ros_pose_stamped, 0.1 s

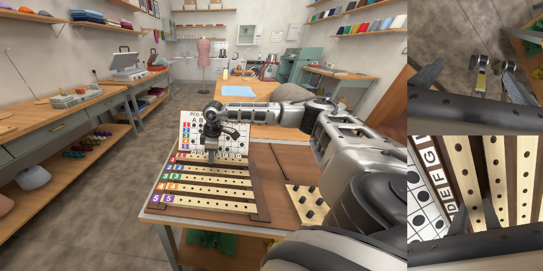R 437 -328 49, 0 1 -100, -74 68 0, 28. L 333 228 183, 0 0 -100, 0 -100 0, 110. Base. Head -36 33. Camera 112 -52 439, 68 -49 -55, -59 -81 0
right_pose: {position: {x: 0.4369, y: -0.3278, z: 0.0495}, orientation: {x: -0.401, y: 0.916, z: 0.002, w: 0.003}}
right_gripper: {position: 0.0277}
left_pose: {position: {x: 0.3331, y: 0.2281, z: 0.1829}, orientation: {x: 1.000, y: 0.000, z: 0.000, w: 0.000}}
left_gripper: {position: 0.1100}
base: {forward: 0.0000, left: 0.0000, turn_left: 0.000}
head: {pan: -0.628, tilt: 0.577}

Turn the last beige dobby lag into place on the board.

right_pose: {position: {x: 0.4360, y: -0.3272, z: 0.0405}, orientation: {x: -0.401, y: 0.916, z: 0.002, w: 0.003}}
right_gripper: {position: 0.0000}
left_pose: {position: {x: 0.3330, y: 0.2281, z: 0.1829}, orientation: {x: 1.000, y: 0.000, z: 0.000, w: 0.000}}
